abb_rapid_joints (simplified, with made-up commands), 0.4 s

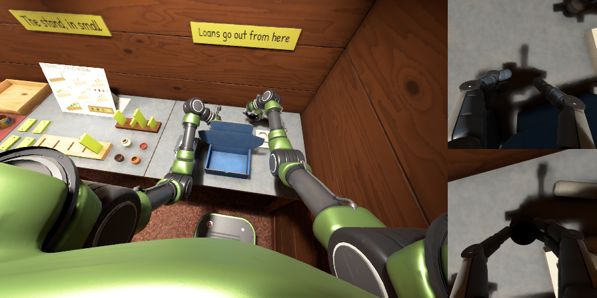R joints -8 42 53 36 -71 95, 773 -72 867, 29 -4 -96, -14 -99 0, 33, tips 0 -24 145, 12 25 147, -12 26 147. L joints -1 18 98 47 -103 78, 623 116 909, 38 -14 -91, -34 -94 0, 35, tips 0 27 145, 12 -26 147, -12 -26 147. Torso joints 604. Base. Head 8 60. Camera 101 10 1592, 49 7 -87, 15 -99 0
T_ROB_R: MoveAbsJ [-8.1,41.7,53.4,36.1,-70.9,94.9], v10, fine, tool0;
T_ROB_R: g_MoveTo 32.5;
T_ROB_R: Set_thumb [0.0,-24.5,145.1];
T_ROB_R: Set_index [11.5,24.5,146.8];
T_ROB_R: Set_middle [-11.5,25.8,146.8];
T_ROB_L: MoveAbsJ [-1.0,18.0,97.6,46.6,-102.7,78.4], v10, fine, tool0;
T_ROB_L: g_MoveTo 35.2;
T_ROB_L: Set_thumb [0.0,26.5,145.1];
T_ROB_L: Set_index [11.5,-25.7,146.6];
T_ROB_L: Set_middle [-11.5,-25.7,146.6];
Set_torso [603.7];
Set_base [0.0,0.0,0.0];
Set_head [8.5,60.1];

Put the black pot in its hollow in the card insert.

T_ROB_R: MoveAbsJ [-7.7,31.2,76.8,25.8,-73.7,120.5], v300, fine, tool0;
T_ROB_R: g_MoveTo 17.3;
T_ROB_R: Set_thumb [0.0,-11.0,141.0];
T_ROB_R: Set_index [11.5,12.5,142.8];
T_ROB_R: Set_middle [-11.5,14.3,143.8];
T_ROB_L: g_MoveTo 35.3;
T_ROB_L: Set_thumb [0.0,26.8,145.2];
T_ROB_L: Set_index [11.5,-26.1,146.7];
T_ROB_L: Set_middle [-11.5,-26.1,146.7];
Set_base [0.0,0.2,0.0];
